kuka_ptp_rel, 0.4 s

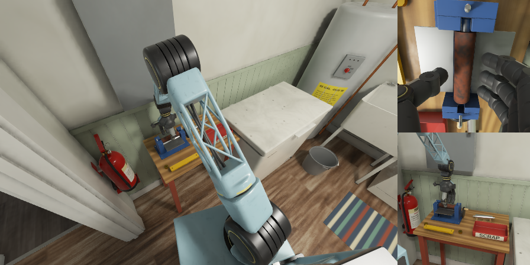R joints -23 44 -11 98 12 40 -12, 732 188 129, 0 0 -100, 95 32 0, 49, tips 0 -37 175, 30 35 178, 0 35 178, -30 35 178. Torso joints 567. Camera 16 183 916, 64 -18 -75, -27 -96 0

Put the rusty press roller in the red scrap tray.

PTP_REL {A1 0.31, A2 1.54, A3 0.41, A4 -0.17, A5 0.23, A6 -1.39, A7 -0.17}
GRIP(49.8)
